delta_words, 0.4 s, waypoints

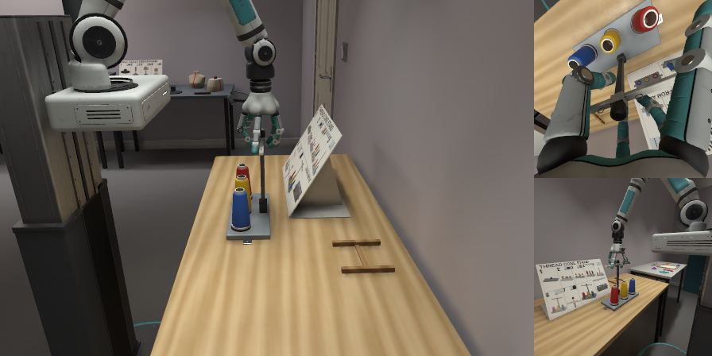R -21 347 1100, 0 100 0, 99 0 17, 46, tips 0 -31 146, 111 -36 131, 18 25 147, -18 25 147, -109 -35 133. Base. Camera 589, -1 39 92, 100 2 0

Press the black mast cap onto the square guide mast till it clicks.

R left 1 up 66 near 1 tipaway 1 cw 3 tipright 1 open 1t500501500i502499498m500500500r500500500l496499496 B500500500
